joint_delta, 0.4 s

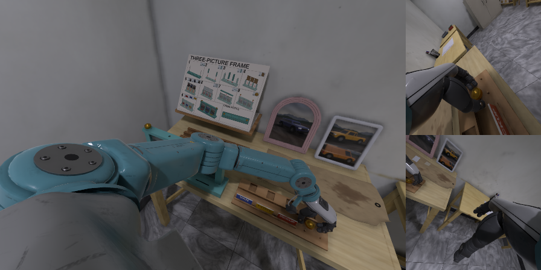R joints 66 90 -49 139 69 -73 53, 396 -334 283, 0 0 -100, 100 0 0, 96, tips 15 -12 123, 21 106 124, 4 106 125. L joints 66 17 -80 66 75 -43 -21, 548 17 24, 0 1 -100, -44 90 0, 40, tips 15 -20 125, 21 -74 126, 4 -74 125. Torso joints 317. Base. Head 51 39. Camera 119 66 604, 49 60 -63, 77 -64 0

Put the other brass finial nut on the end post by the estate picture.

Rt500500500m500500500 L500500500500500500500466t502479496i502511499m501511497 B500500500
